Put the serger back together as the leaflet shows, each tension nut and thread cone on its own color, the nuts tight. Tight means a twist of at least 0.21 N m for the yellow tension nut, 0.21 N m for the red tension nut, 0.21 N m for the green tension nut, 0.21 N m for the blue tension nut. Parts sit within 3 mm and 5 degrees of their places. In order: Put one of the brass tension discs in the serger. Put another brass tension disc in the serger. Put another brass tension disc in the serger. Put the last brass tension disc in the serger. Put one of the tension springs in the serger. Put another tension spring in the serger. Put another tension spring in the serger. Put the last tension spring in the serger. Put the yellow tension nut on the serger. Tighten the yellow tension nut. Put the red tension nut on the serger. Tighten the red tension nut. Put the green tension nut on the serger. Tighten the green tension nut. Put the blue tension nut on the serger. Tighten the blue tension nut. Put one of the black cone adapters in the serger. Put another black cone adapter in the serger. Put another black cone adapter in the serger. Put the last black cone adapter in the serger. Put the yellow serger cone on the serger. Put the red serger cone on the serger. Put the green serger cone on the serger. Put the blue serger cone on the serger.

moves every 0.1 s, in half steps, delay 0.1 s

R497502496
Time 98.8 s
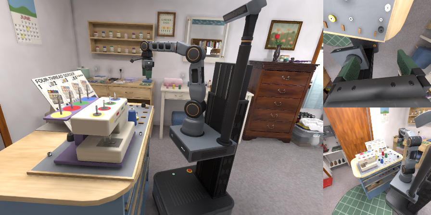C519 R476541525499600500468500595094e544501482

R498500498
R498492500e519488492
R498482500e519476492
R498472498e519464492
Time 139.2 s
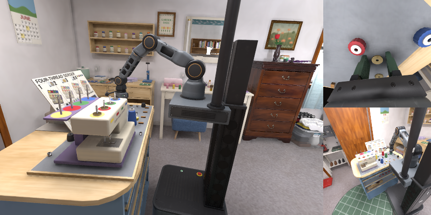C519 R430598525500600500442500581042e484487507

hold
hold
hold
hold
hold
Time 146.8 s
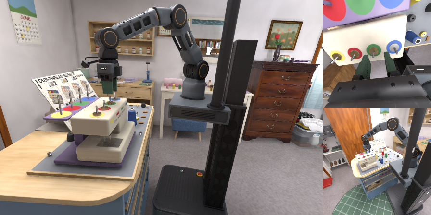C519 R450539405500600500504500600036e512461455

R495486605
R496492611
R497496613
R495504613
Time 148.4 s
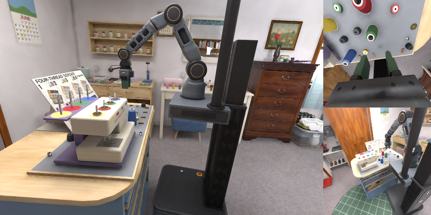C519 R447556493500600500504500600042e512453489

R496556596
R496560596
R495564593
R494568589
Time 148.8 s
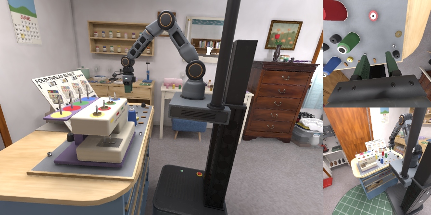C519 R446567514500600500504500600042e505459498

R497572582
R499578567
R498580551
R497568525
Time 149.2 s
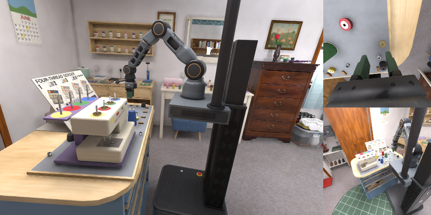C519 R446582531500600500504500600042e497470509

R500556508
R500536500
R500522498
R498510498500498500500
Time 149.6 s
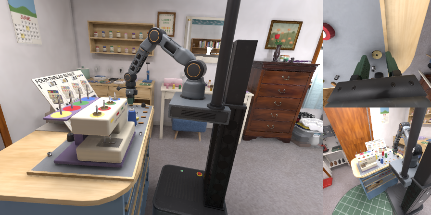C519 R445594534500600500504500600042e492478513

hold
R500500500500500500500
hold
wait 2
R500510500
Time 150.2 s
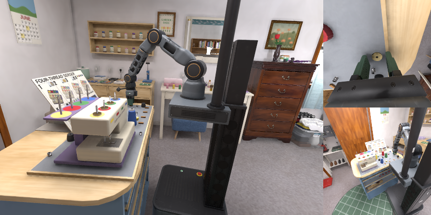C519 R445595534500600500503500600042e492478513

R502518500
R502518500
R502512500
hold
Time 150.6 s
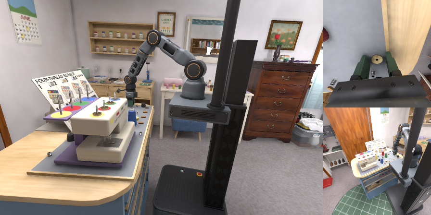C519 R446599534500600500503500600042e490480514

hold
R500502500500500500473
hold
hold
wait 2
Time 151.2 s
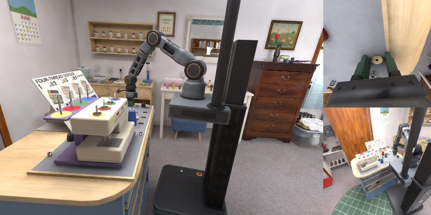C519 R446599534500600500503500600035e491480514

hold
hold
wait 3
R498484500
R499464496
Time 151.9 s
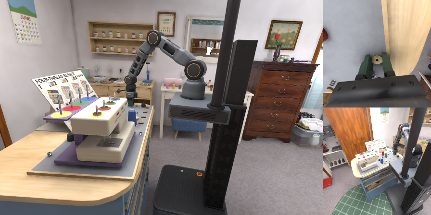C519 R446599534500600500503500600026e490480514

R500444478
R502434457
R502430435
R503434420
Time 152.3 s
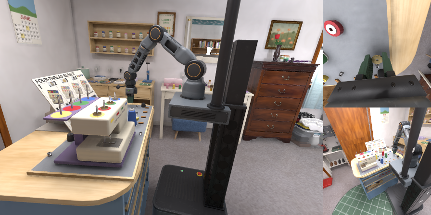C519 R446588530500600500503500600026e495473509

R504438412
R505442407
R505444406
R504446404
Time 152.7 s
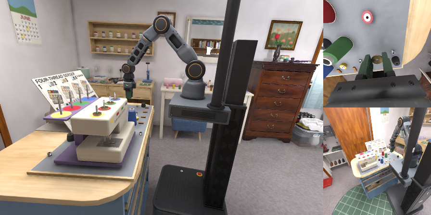C519 R447575512500600501503499600026e501462498

R502448404
R504448402
R502450402
R504450402
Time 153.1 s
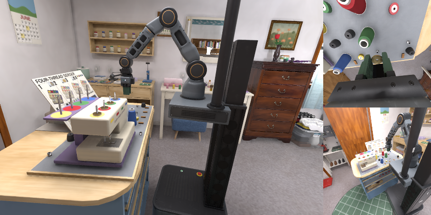C519 R448562489500600501503499600026e510455486

R504452402
R504454402
R501454400
R503454400
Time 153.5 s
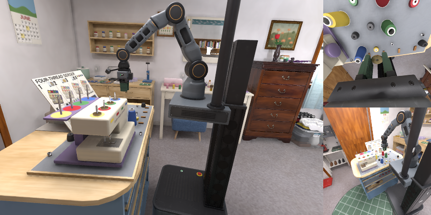C519 R448554471500600500503500600026e514452480

R503456400
R503458400
R503460398
R503462396
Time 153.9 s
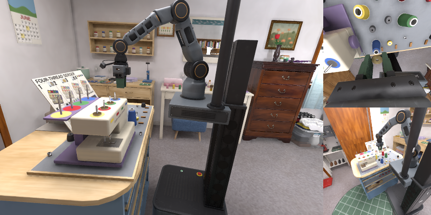C519 R449543447500600500503500600026e518452472

R503466396
R503470398
R503482410
R504496424
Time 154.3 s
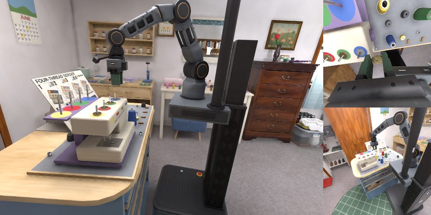C519 R450537428500600500503500600026e517453466

R503516451
R501528473
R500526490
R500518498
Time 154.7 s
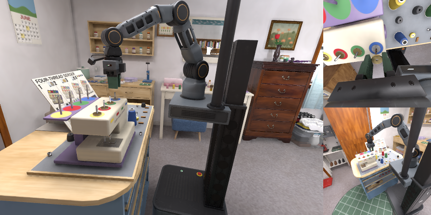C519 R451539417500600500503500600026e515457461

hold
hold
hold
R500500500
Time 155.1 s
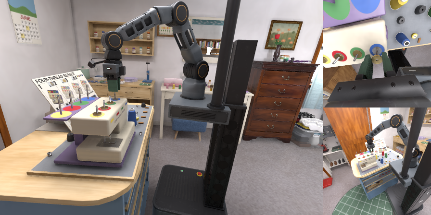C519 R451541416500600500503500600026e514457460

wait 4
R500504500
R500506500
R500508500
R500508500
R500508500
